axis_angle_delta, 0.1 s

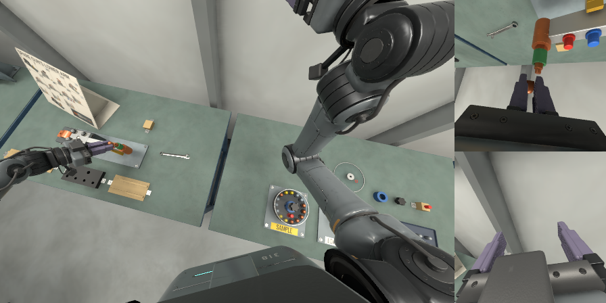R 538 -240 669, 99 0 -14, 0 -100 0, 94. L 539 440 216, 39 -67 -63, 87 50 0, 15. Base. Camera 211 -11 825, 30 -7 -95, -21 -98 0

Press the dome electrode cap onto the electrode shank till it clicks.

right position: 0.0 0.0 0.0
left position: 1.0 0.4 -0.8; rotation: -0.58 -0.36 0.72 5.5; gripper: 0.0
base: 0.0 0.0 0.0
